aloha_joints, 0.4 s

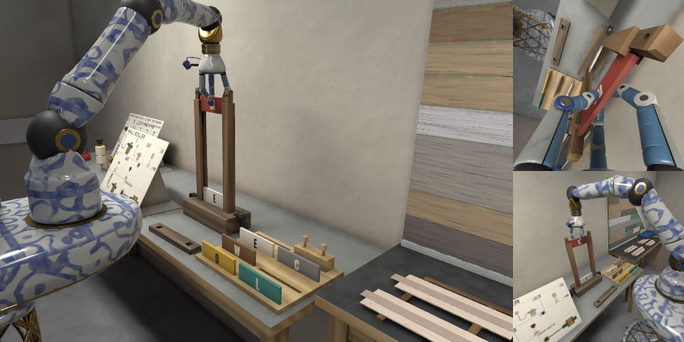R joints -3 34 27 60 -15 85 28, 587 164 385, 5 2 -100, 100 -5 5, 20, tips 0 -7 147, 21 11 147, -20 12 146. Torso joints 591. Base. Camera -173 -824 497, 67 69 -27, 72 -70 2
[-0.044, 0.602, 0.467, 1.050, -0.259, 1.483, 0.496, 0.14, 0.000, -0.007, 0.147, 0.021, 0.011, 0.147, -0.020, 0.012, 0.146, 0.591, 0.000, 0.000, 0.000]

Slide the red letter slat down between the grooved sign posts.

[-0.030, 0.648, 0.441, 1.257, -0.265, 1.254, 0.515, 0.03, 0.000, 0.007, 0.139, 0.020, 0.000, 0.144, -0.018, 0.000, 0.143, 0.591, 0.000, 0.000, 0.000]
